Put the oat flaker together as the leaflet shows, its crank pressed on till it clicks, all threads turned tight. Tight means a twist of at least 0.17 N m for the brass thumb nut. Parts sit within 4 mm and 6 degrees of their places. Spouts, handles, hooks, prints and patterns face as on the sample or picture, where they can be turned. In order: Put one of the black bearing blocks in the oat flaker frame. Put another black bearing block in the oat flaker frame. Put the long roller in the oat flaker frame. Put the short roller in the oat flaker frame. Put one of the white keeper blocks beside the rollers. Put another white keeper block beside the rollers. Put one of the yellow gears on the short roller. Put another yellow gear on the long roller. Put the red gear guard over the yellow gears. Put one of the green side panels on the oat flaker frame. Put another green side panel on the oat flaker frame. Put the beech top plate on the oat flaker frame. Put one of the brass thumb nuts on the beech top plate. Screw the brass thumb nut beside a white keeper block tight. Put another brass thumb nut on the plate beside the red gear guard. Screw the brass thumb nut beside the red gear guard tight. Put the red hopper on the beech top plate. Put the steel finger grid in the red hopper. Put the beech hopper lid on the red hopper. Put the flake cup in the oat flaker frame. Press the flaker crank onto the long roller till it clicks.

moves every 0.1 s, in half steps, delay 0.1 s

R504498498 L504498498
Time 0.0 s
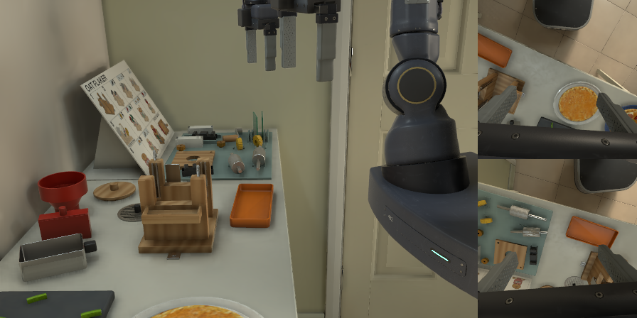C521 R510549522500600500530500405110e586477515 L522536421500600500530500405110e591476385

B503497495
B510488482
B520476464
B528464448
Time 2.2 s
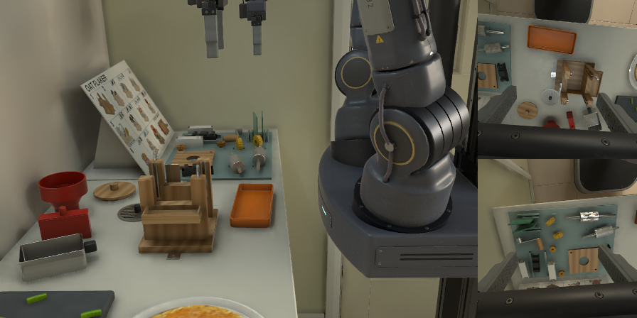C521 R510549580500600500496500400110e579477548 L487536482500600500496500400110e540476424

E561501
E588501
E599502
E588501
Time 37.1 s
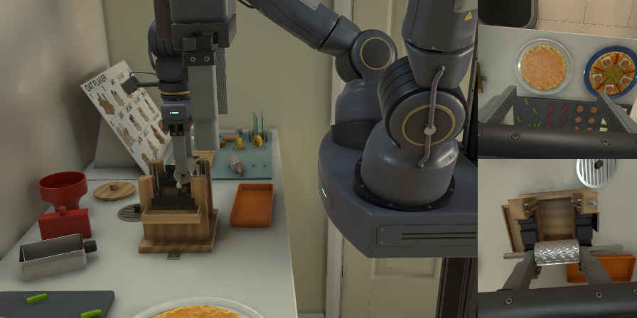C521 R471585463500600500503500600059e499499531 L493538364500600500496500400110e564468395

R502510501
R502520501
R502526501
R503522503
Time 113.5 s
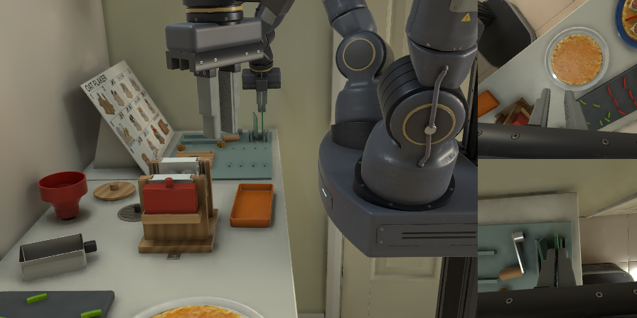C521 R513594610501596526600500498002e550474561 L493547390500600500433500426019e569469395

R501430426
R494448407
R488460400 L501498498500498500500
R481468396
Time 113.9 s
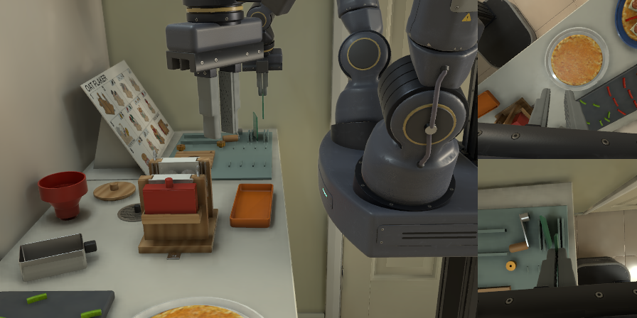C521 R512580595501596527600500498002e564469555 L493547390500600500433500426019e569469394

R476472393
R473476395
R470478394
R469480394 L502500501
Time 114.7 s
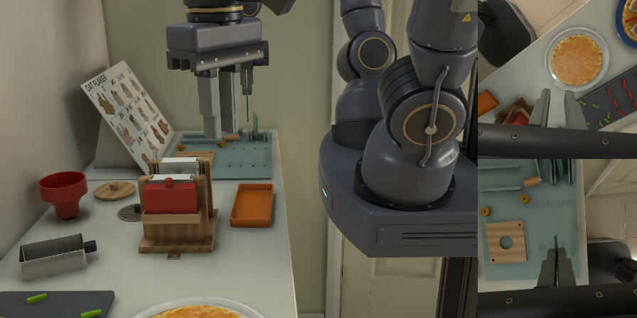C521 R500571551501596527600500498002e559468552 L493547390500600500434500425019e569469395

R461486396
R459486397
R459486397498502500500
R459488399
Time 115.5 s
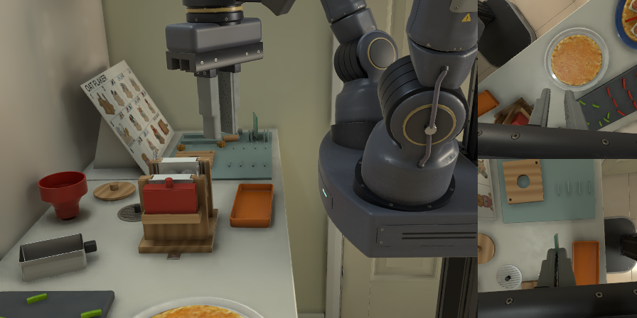C521 R482566508502596526600499497002e532472535 L493547390500600500434500425019e569469395

R452490403
R450492401
R449494405
R447496408
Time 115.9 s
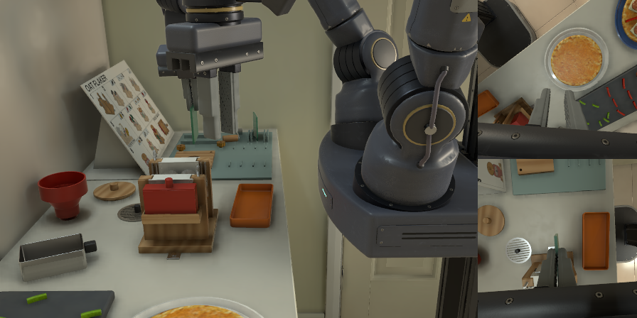C521 R471564487502596526600499497002e520478521 L493547390500600500434500425019e569469394

R444496411
R441502417
R442510430
R458520454 L502498501
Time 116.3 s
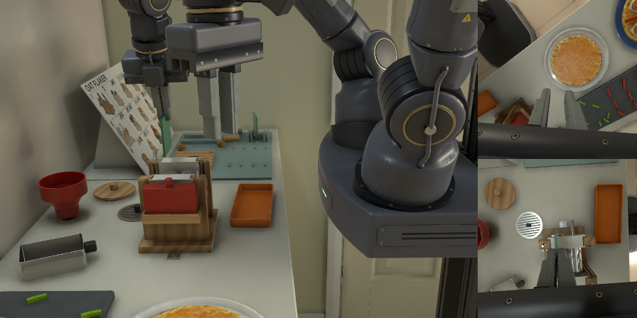C521 R459565469502596526600499497002e510489506 L493547390500600500434500425019e569469394

R479524482
R496516501
hold
hold
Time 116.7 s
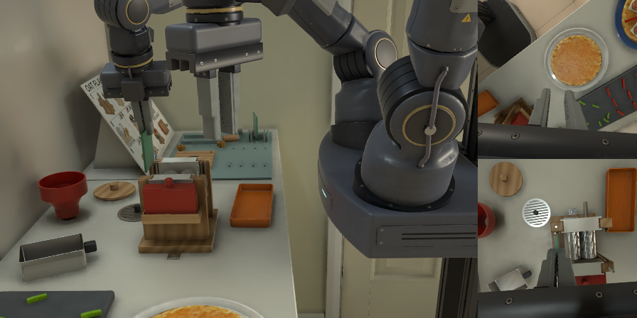C521 R455569465501596526600499497002e508492503 L493547390500600500434500425019e569469394

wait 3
R503498503
R503498505
hold
hold
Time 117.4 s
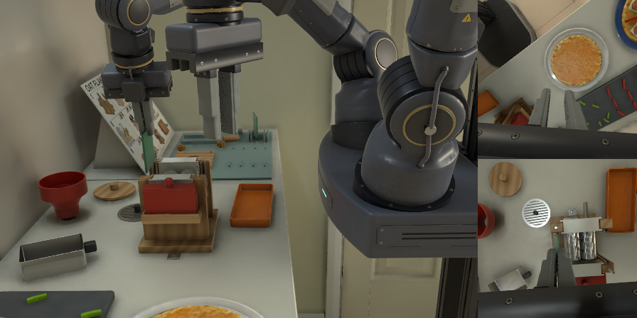C521 R455569465501597526600500497002e508492504 L493547390500600500434500425019e569469394

hold
R502502500500500502500
R502504500
R502508501
R501512504
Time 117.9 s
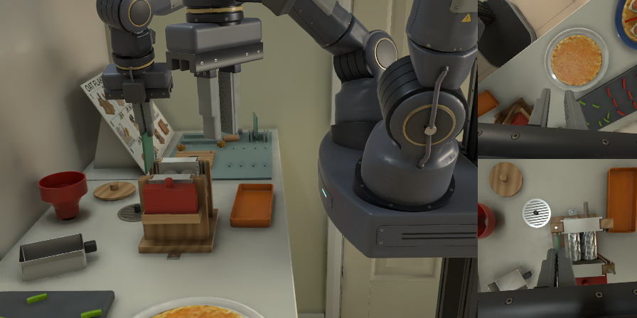C521 R455569465501596526600500497002e508492503 L493547390500600500434500425019e569469394

R501522504500502500500
R502532501
R502536501
R502538501
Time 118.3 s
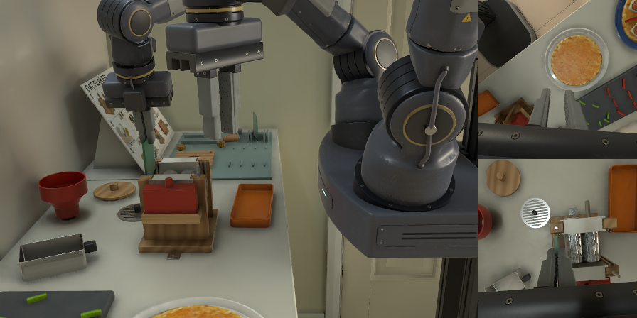C521 R455575465501596527600500496002e507494503 L493547390500600500434500425019e569469394

R502538501
R502538501
R500536502
R500536502
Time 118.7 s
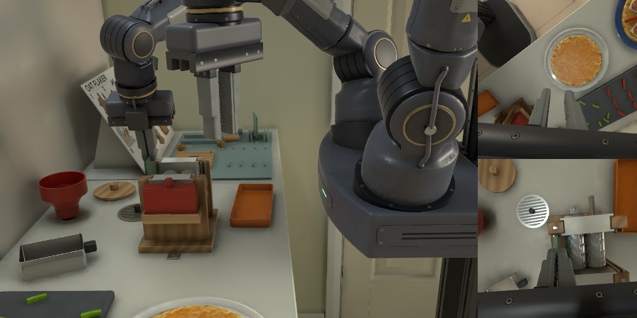C521 R455583465501596527600500496002e505497502 L493547390500600500434500425019e569469394

R501526504
R503516503
R502506501
hold
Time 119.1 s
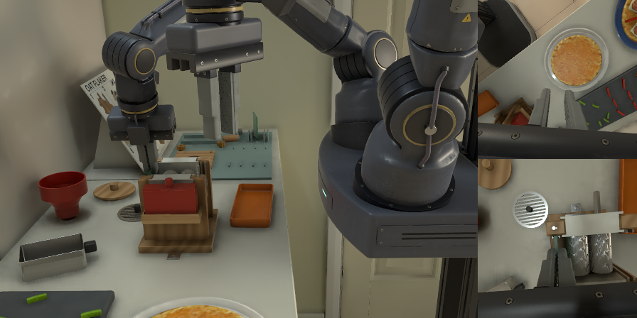C521 R455588465501596526600500496002e504498501 L493547390500600500434500425019e569469394

hold
R502500501500500500510
hold
hold
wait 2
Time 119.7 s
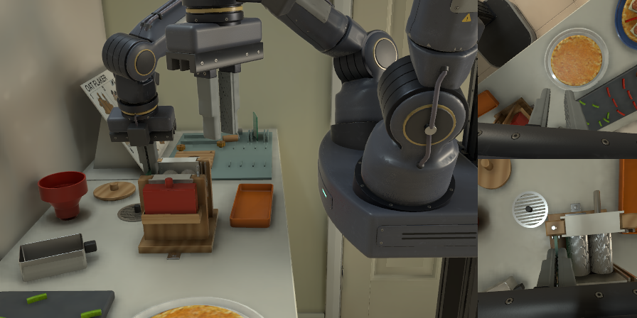C521 R455588465501596526600500496007e504498501 L493547390500600500434500425019e569469395

hold
R502490500
R501476498
R505460505
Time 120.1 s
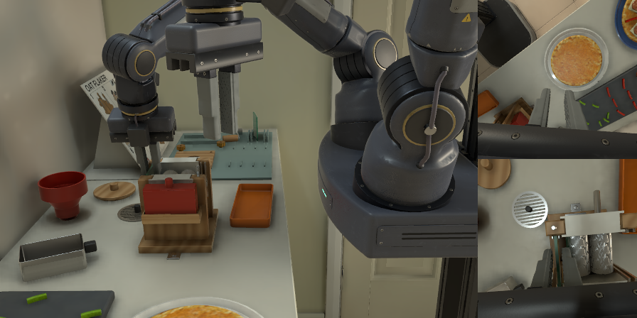C521 R455587465501596527600500496012e504498501 L493547390500600500434500425019e569469394

R514446525
R526444556498498500506
R535458584496498501500
R540474599496498499500
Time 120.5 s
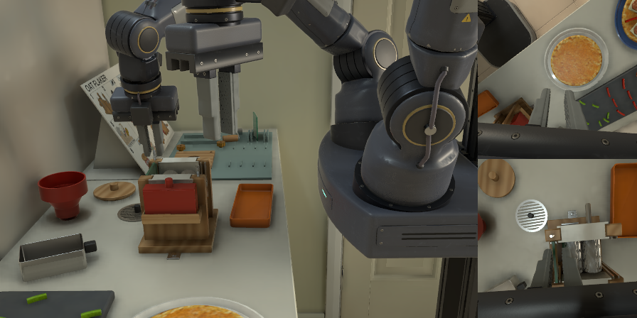C521 R458577472500597526600500497012e510488511 L493547389500600500434500425019e569469394

R542482605496496499500
R541488603494496499500
R540492606494496499500
R540494606493496498500
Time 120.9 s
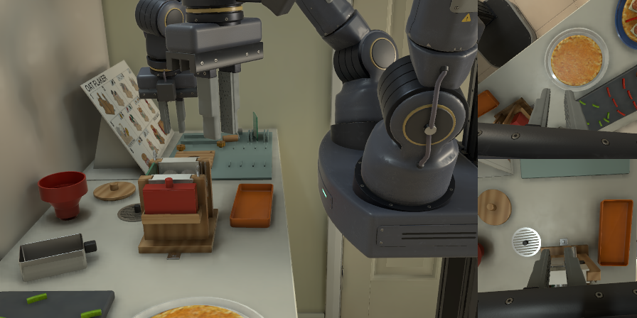C521 R466574493500598522600500499018e520479528 L493547390500600500434500425019e569469395

R539496604495496497500
R541496603496496499500
R542498605494496499500
R540500606494496499500
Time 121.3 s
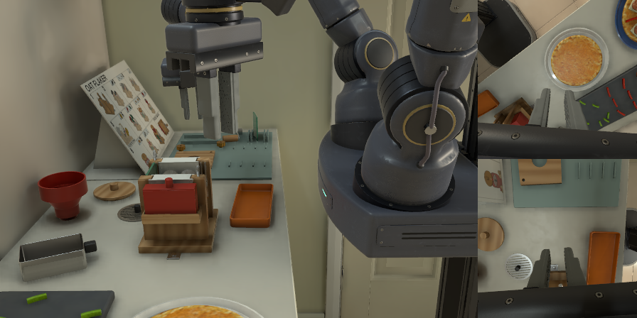C521 R474574515500598518600499502018e532474543 L493547390500600500434500425019e569469395

R539502604494498499500
R539502604494498499500
R539502602494496499500
R539504604496496499500
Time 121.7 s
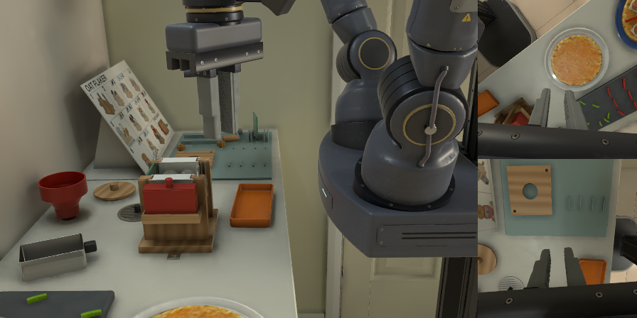C521 R482574536500599512600499505018e544471552 L493547390500600500434500425019e569469395

R540506606496496499500
R539506604494496499500
R539508602494496501500
R539510602496496501500
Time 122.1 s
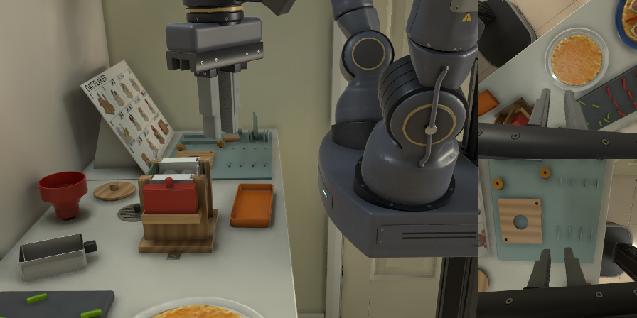C521 R490576558500600508600499508018e554471556 L493547390500600500434500425019e569468395

R541512603496496499500
R539514602494496499500
R539516604494496499500
R539522602494496501500
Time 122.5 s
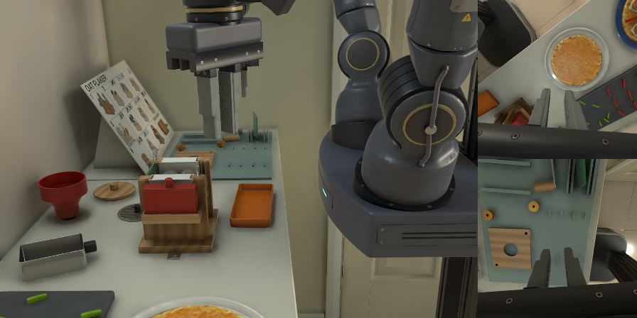C521 R498579579500600504599499510018e556472559 L493547390500600500434500425019e569469395

R538526600496496501500
R537534594498496500500
R533546585
R523550560500498500500
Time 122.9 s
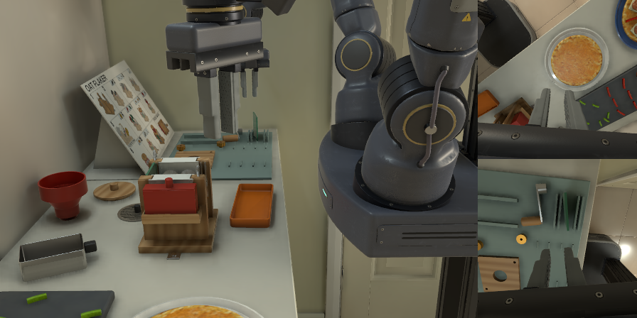C521 R505585599500600500599500513018e552475565 L493547390500600500434500425019e569469395

R514544532
R506528507
R502512500
hold
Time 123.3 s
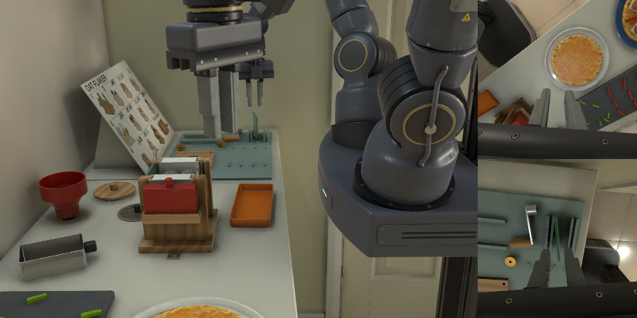C521 R507593606500600500599500513018e548479569 L493547390500600500434500425019e569469395

hold
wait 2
R501498498
R501498496
hold
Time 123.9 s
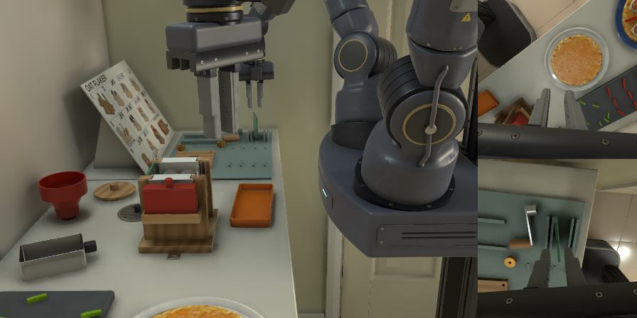C521 R507593605500600500599500513018e548479569 L493547390500600500434500425019e569469395

hold
hold
R502506500
R504516499499500502500
R504530499
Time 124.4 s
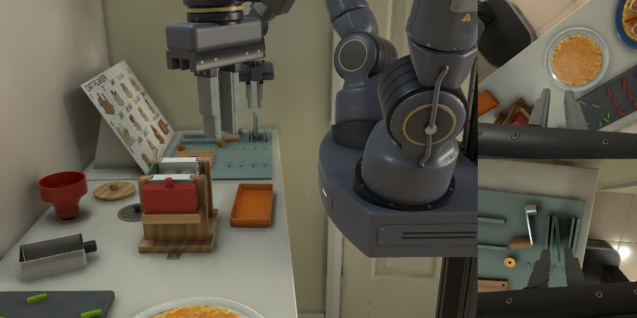C521 R507595605499600500599501513018e548479569 L493547390500600500434500425019e569469395

R504540499
R501536498
R501524498
R502510500
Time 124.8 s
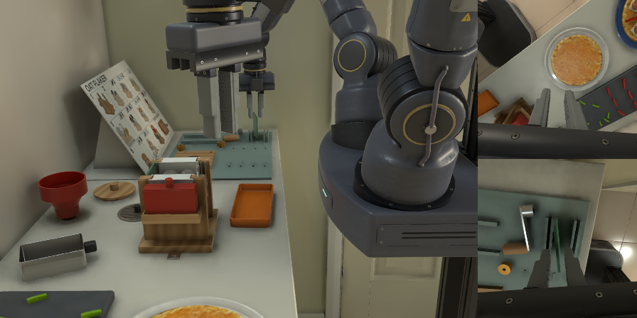C521 R507602605499600500599501513018e545482572 L493547390500600500434500425019e569469395

hold
hold
R502498500500500502482
hold
R502498500500500500500
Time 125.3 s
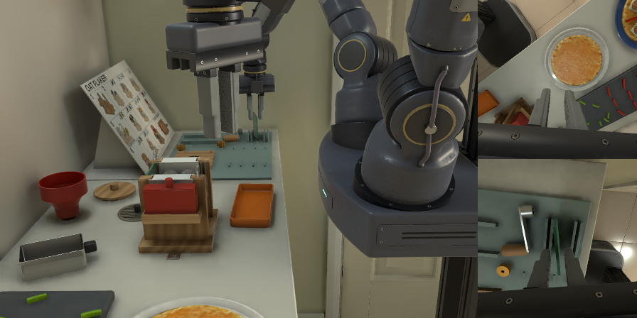C521 R507603605498600500599502513018e545482573 L493547390500600500434500425019e569469395

hold
hold
hold
hold
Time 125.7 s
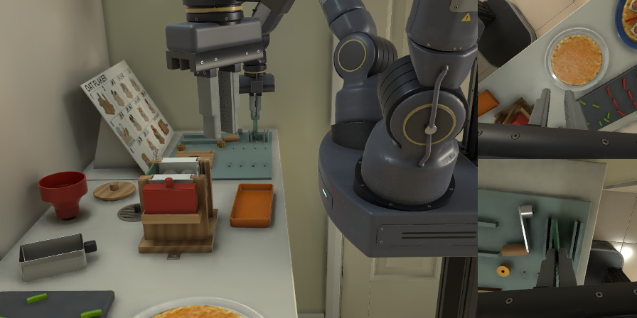C521 R507602605499600500599501513003e544482573 L493547390500600500434500425019e569469395

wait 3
R501484498
R501468496
R497446480
R494432458
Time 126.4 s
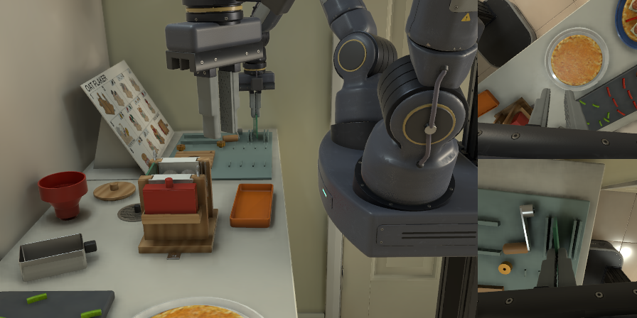C521 R507598605499600500599501513002e547480570 L493547390500600500434500425019e569469395

R490430432500502500500
R485440413500504500500
R483452403
R482458399498504500500
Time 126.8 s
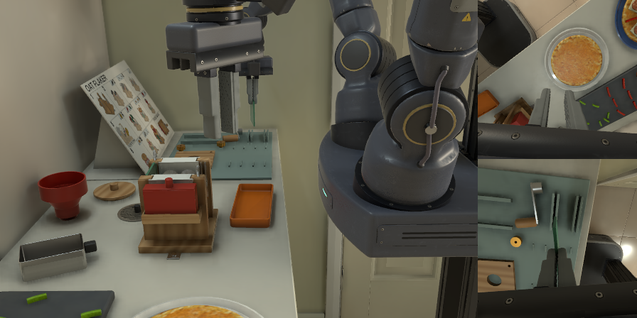C521 R504585590499600500599501512002e556472561 L493547390500600500434500425019e569469395

R482464399498504499500
R482468397498504499500
R482470397500504500500
R482472397500504500500
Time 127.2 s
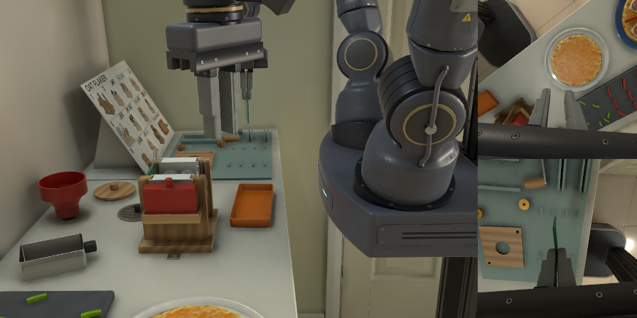C521 R500578569499600500600501509002e561470556 L493547390500600500434500425019e569469395

R481474396500504500500
R479478396498504500500
R479478394498504500500
R481480396498504499500
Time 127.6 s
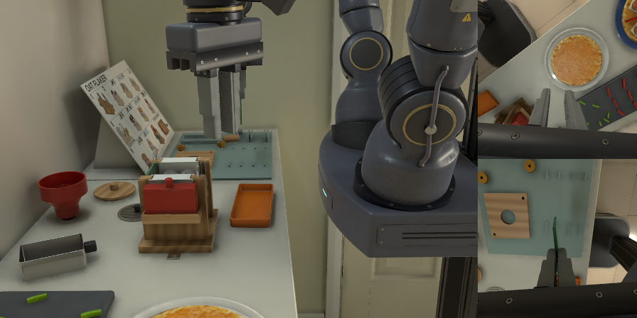C521 R496573548499600500600501506002e559469555 L493547390500600500434500425019e569469395

R481480394500504500500
R481482396500504500500
R481482394498504500500
R481482396498504500500
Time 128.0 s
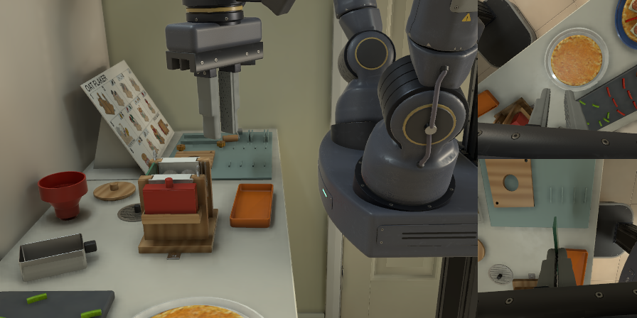C521 R491569526499600501600501504002e552470552 L493547390500600500434500425019e569469395

R481484396498504500500
R481486394500504500500
R481488394500504500500
R481488394500504500500
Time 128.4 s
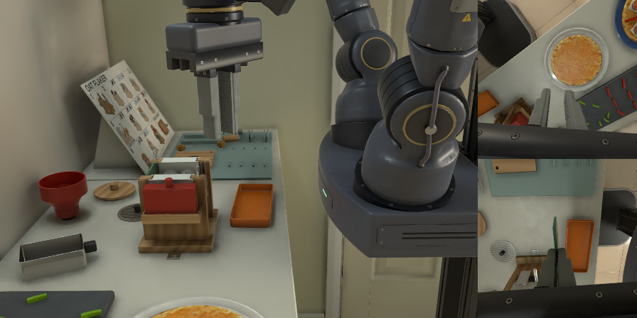C521 R487566504500600501600500501002e540471545 L493547390500600500434500425019e569469395

R481490396498504500500e447508443
R482492397498504500500
R481494396
R481496394500502500500
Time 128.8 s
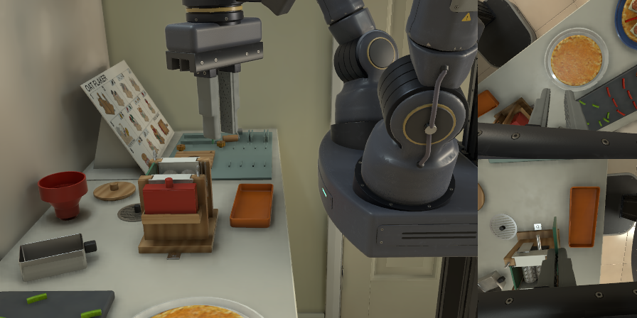C521 R483564482500600500600500498002e529473533 L493547390500600500434500425019e569468395

R482502399500502500500
R485510411
R490520443
R496524476498500500500
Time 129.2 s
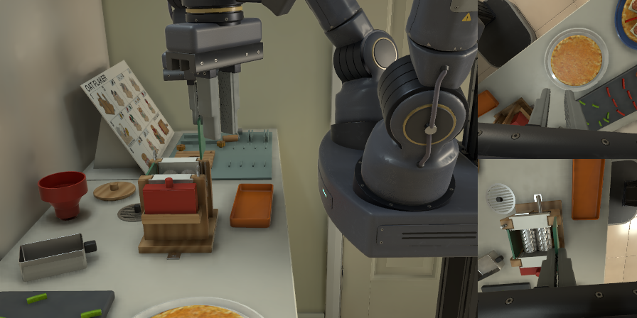C521 R479566462500600501600500497002e520478520 L493547389500600500434500425019e569468395

R499516496
hold
hold
hold
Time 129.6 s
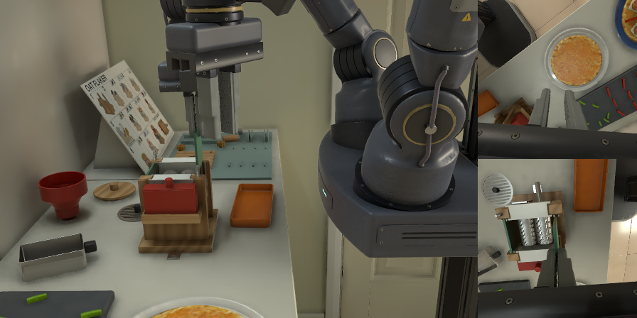C521 R478569460500600500600500497002e519479519 L493547390500600500434500425019e569468395

hold
R503498503
R503500505
R503500505
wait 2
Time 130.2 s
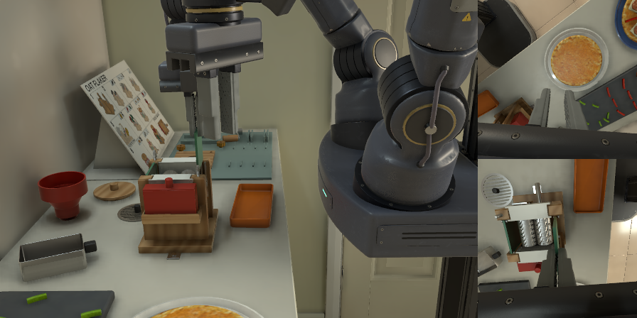C521 R478569461500600500600500497002e520479519 L493547390500600500434500425019e569468395

R504500501
R504504501
R504508501
R502512501
R500522502
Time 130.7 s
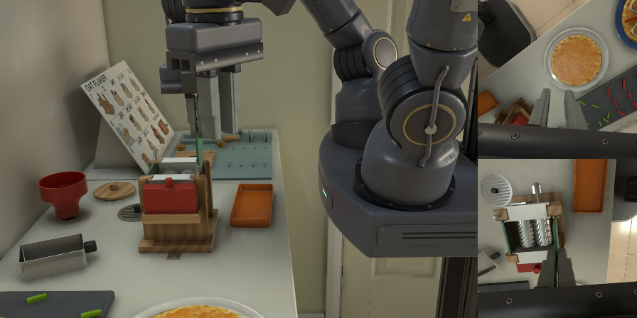C521 R479570460500600500600500497002e519479519 L493547390500600500434500425019e569468395

R500532502
R503538503
R502538501
R502536501
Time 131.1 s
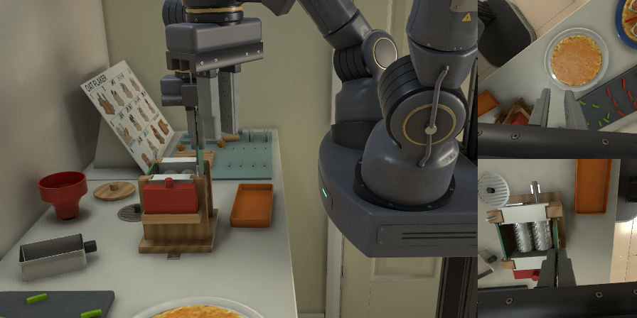C521 R479577461500600500600500497002e517481517 L493547390500600500434500425019e569468395

R502538501
R503538503
R503536503
R502526501
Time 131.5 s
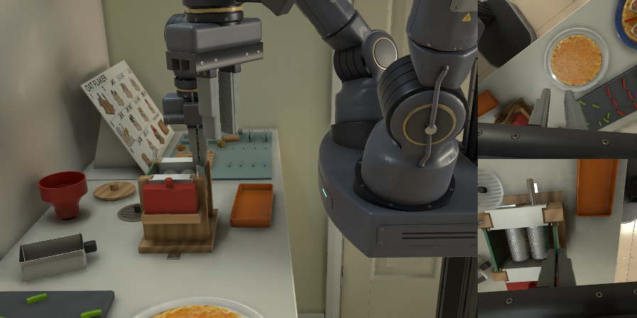C521 R479585461500600500600500497002e514484515 L493547390500600500434500425019e569468395

R502516500
R500506502
hold
hold
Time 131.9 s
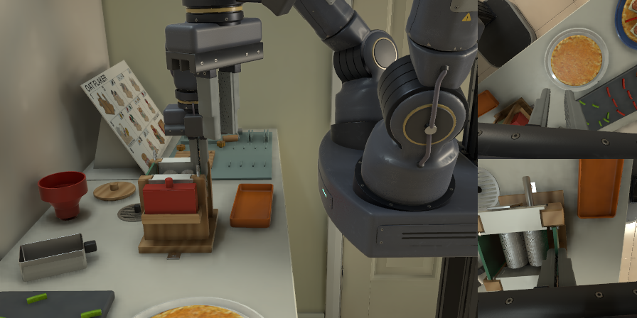C521 R479588460500600500600500497002e513484515 L493547390500600500434500425019e569468395

hold
R502498501500502502510
hold
R502498501500500500500
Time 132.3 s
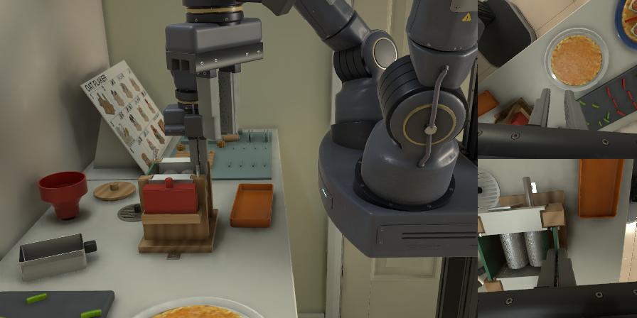C521 R479588460499600500600501496012e513484514 L493547390500600500434500425019e569468395

hold
R502498501
R502486501
R501472506
